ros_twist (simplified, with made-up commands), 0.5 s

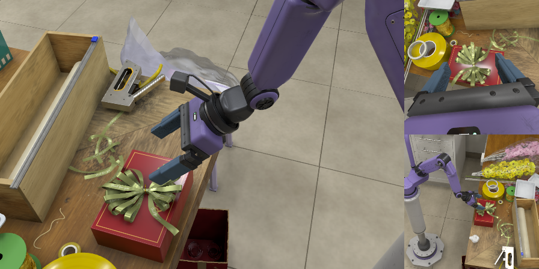R 510 30 932, 70 26 -67, 35 -94 0, 94. Camera 311 411 1465, 20 -63 -75, -95 -30 0

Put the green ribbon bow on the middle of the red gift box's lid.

twist: {linear: {x: -0.009, y: -0.003, z: 0.018}, angular: {x: 0.00, y: 0.00, z: 0.00}}
gripper: {position: 0.094}
